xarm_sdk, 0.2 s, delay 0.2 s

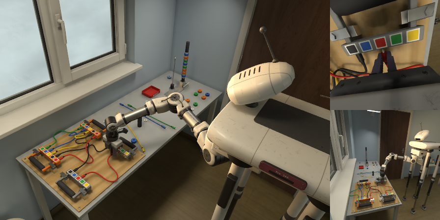R 795 111 48, 0 0 -100, -100 2 0, 12. Base. Camera 7 824 1155, 44 -68 -60, -81 -59 7
arm.set_servo_cartesian([794.6, 110.5, 47.6, -179.8, -0.1, -91.2])
arm.set_gripper_position(92)
base.move(0.0, 0.0, 0.0)

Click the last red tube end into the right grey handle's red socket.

arm.set_servo_cartesian([796.1, 84.9, 46.0, -180.1, -1.3, -91.3])
arm.set_gripper_position(0)
base.move(0.0, 0.4, 0.1)
